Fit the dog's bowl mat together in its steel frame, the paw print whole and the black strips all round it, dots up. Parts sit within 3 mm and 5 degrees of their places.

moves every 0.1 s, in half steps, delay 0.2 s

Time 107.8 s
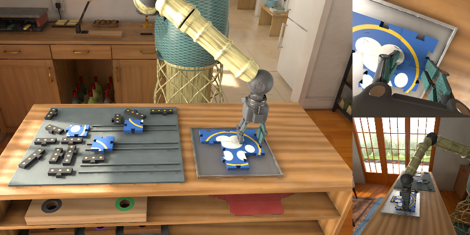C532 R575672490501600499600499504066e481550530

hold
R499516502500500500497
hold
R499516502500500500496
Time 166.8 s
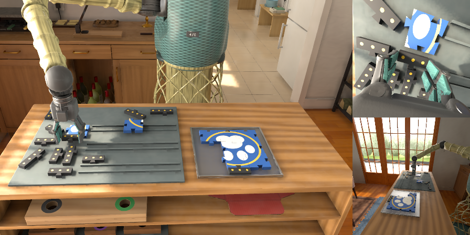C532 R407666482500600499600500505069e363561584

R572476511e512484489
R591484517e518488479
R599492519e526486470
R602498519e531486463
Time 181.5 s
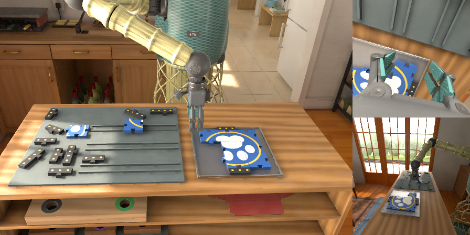C532 R516660498501600499496501600082e410556542

R397500504e420502550
R397500504e423504553
R397502504e428504554
R398500503e428508557
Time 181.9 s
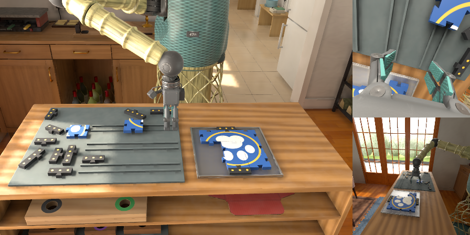C532 R493660499502600499496501600082e393557553

R398498503e431508560
R398500503e435508561
R398500503e441508560
R401500502e443512561
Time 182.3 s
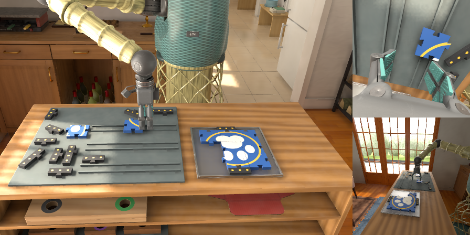C532 R470660499501600499496501600082e377559567

R398500503e448510561
R398500503e450512562
R401500502e454514561
R405500503e459514557
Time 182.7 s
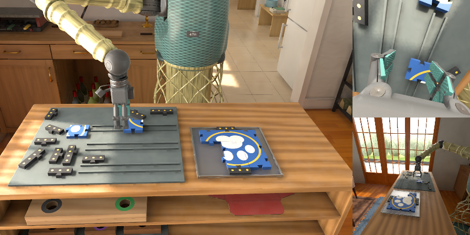C532 R447661500501600499496501600082e365561581

R409500502e465514554
R416502503e470514548
R428506502e475512542
R436514501e481514531
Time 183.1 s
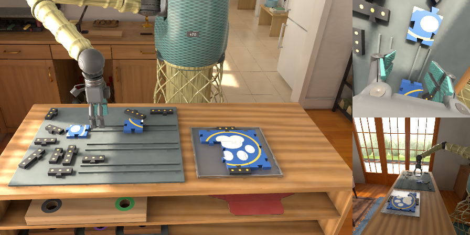C532 R426661500501600499496501600082e356565593

R449522501e485514524
R460524500499498502500e491512513
R470522501e492510512
R480516502e496506507
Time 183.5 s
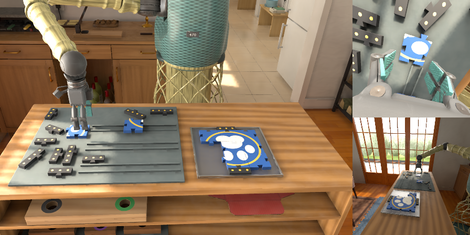C532 R412665501501600499496501600082e353568599

R489512501e499506502
R494506500e499502502
Re499502502
hold
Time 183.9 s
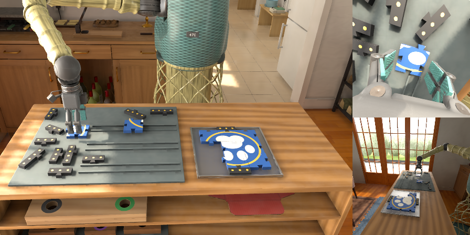C532 R408668501500600499495502600082e352569600

hold
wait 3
R503500500
hold
hold
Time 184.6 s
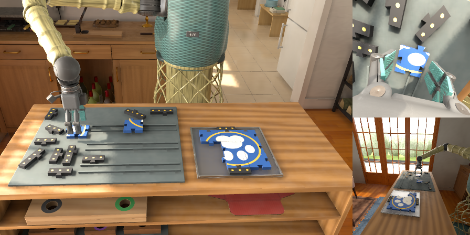C532 R408668501500600498495502600082e352569600

R502498501
hold
R502500501
R502504501
R502510501502500501500
R503514500
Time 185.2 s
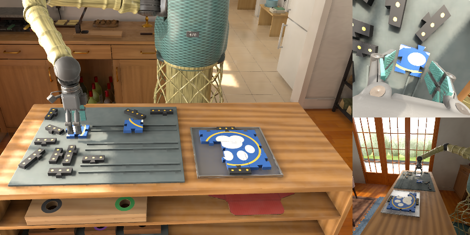C532 R408669501500600498495502600082e352569600

R503516500
R502514501
R502510501
R500506500
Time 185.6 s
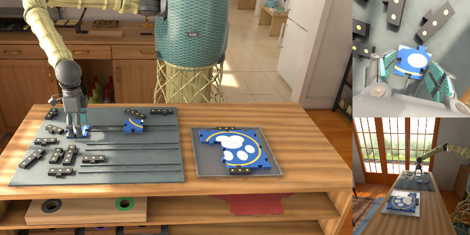C532 R408672501500600499495501600082e353570598

hold
hold
R502498501500500500489
hold
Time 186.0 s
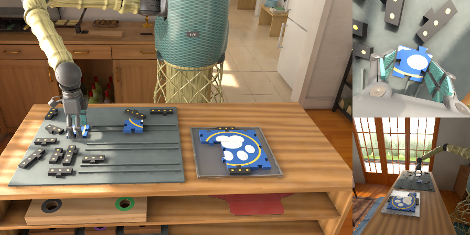C532 R408673501500600499495501600082e353570598

hold
hold
hold
hold
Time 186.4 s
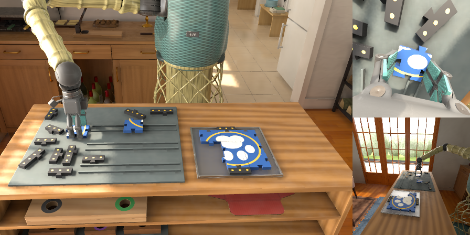C532 R408673501500600499495501600073e353570598

R502488501
R503476500
R503464500500504500500
R506458500500508500500
R515460497500516500500e500490503
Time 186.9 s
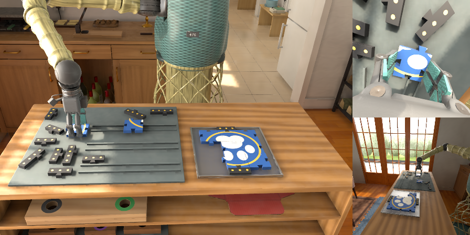C532 R408670501500600499495501600073e353569599

R528466495500526500500e506494490
R542478494502534501500
R555484491500538500500
R559492490500538500500
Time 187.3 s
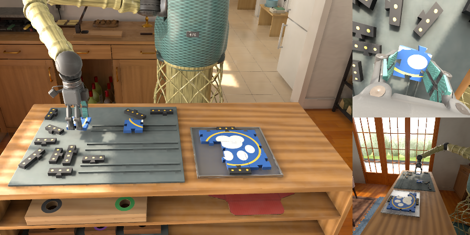C532 R412662500500600499511501599073e354566597

R557496491500536500500
R557498491500536500500e523490464
R560498491500538500500e525492461
R560500491500538500500e527494460
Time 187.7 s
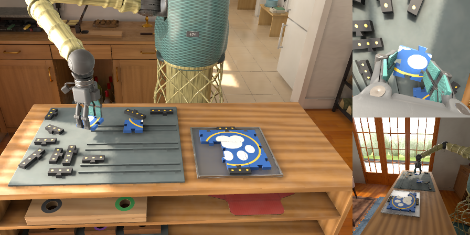C532 R425661498500600499539501592073e359563589

R560500491500538500500
R560498491500538500500
R559498490500536500500
R562498489500538500500e530494462
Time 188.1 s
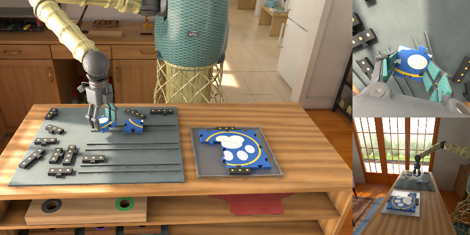C532 R438661496500600499564501577073e365560580

R560498491500538500500e531494463
R560498491498536499500e534490463
R559498490498536499500e533492465
R559498490500538500500
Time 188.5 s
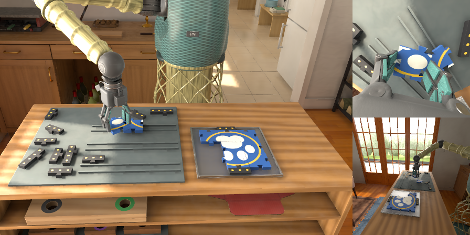C532 R451661494500600499583500556073e373558571

R560500491500538500500
R559500490500538500500
R559498490500538500500e541492464
R557498491500536500500e538496467
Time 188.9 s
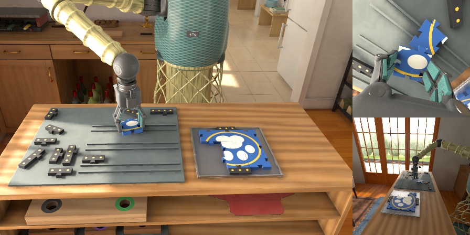C532 R464661491500600499595500530073e382555563

R559498492500538500500e537496469
R560498491498538499500
R562498489498538499500
R559498490500536500500
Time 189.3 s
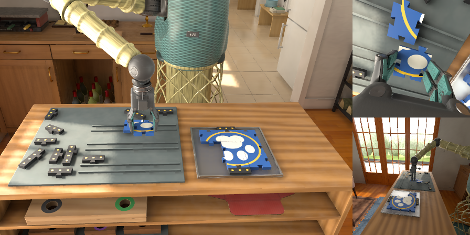C532 R477660489500600499600500501073e391554555

R559498490500536500500e547494469
R559500490500538500500e542498472
R559500490500538500500e549496470
R559498490500538500500e550494472
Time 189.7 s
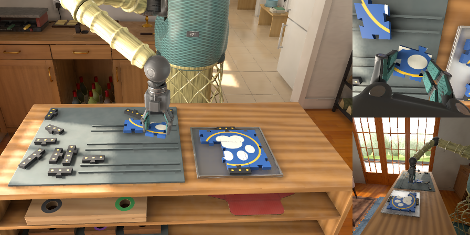C532 R490660487500600499596500473073e402552548

R560500491500536500500e548494475
R559500492498536499500e549494476
R559500492498538499500e551494477
R559498490500538500500e551496477
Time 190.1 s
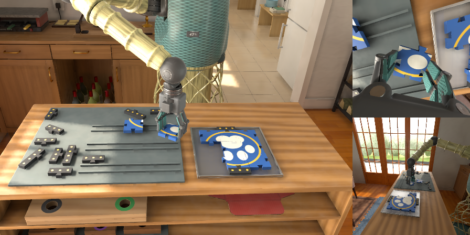C532 R504660485500600500584500446073e413551542

R559498490500536500500e552496479
R559500490500538500500e554494480
R557498491500538500500e552496482
R555498491498536499500e551496483
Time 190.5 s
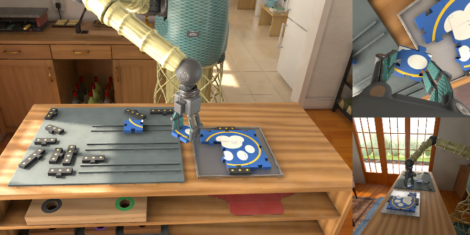C532 R517660482501600500565499424073e425550537

R553500490498536499500e550496485
R549502492500538500500e549498486
R543508492500538500500e544500488
R536516494500536500500e537504490
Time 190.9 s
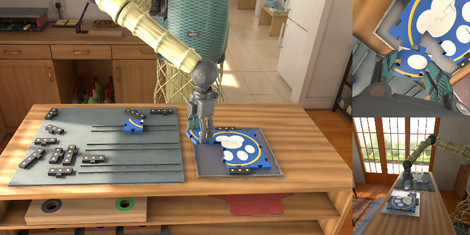C532 R529660480501600500541499409073e436549534

R531522495497536500500e535506490
R524526497497532500500
R518526497500526500500
R514520499500516500500
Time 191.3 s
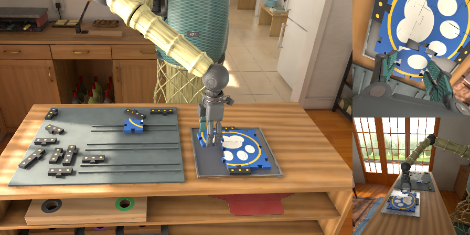C532 R536665479500600499514499401073e445551532

R508516499
hold
R502504501
hold
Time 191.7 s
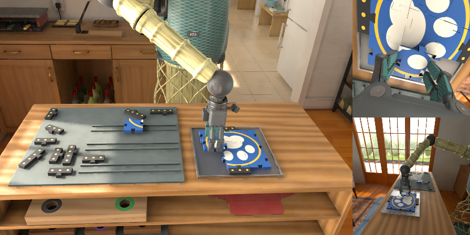C532 R539669479500600499504499400073e448552531

hold
R500498500
hold
hold
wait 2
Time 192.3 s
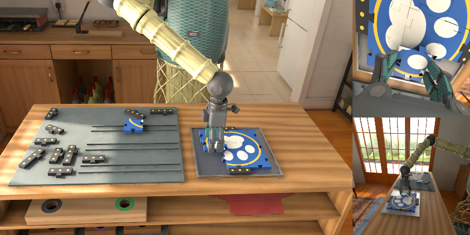C532 R539669479500600499504499400073e448552531

R499500502
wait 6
R498500499500502500500
R497500497498504499500
hold
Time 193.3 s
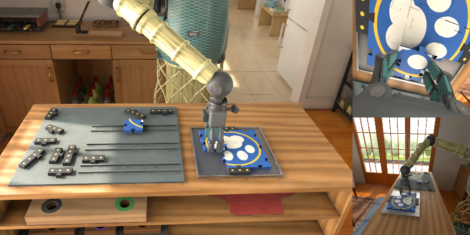C532 R538669479500600499504499400073e448552531

R500500500
hold
hold
R500500500
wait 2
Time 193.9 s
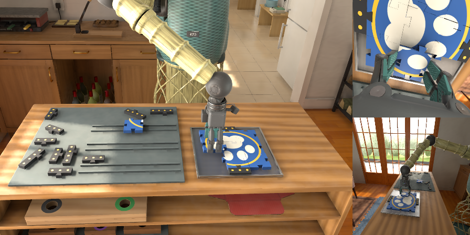C532 R538670478501600498502498400073e447552531

hold
R502500501500498500500
R502504501
R502508501e497512497
R500510500e497512497
R500508500
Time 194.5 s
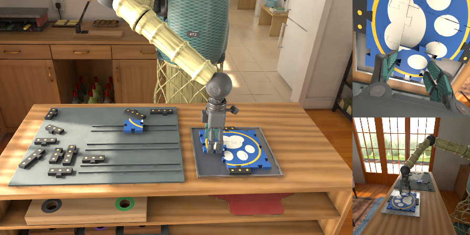C532 R538671478501600498503498400073e447553531

hold
R500504500
hold
R500504500
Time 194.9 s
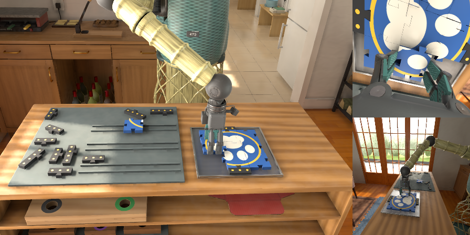C532 R538671478501600499503499400073e447554530

hold
R500504500500500500500
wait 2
R499500502
R499498502
